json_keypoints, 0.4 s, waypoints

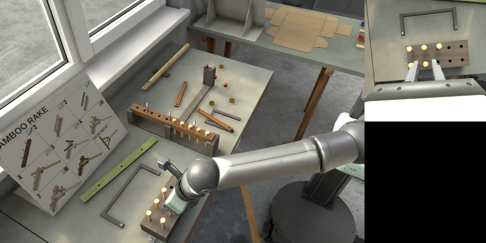R 598 -496 133, 0 -42 -91, -100 0 0, 30. Camera 932 -272 878, -61 -34 -72, -48 88 0
{"arm": {"points": [598.2, -445.5, 241.5, 622.7, -496.1, 132.5, 572.8, -496.0, 132.7]}}

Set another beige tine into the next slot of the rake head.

{"arm": {"points": [598.3, -446.6, 205.3, 623.0, -497.0, 96.3, 573.2, -497.0, 96.4]}}
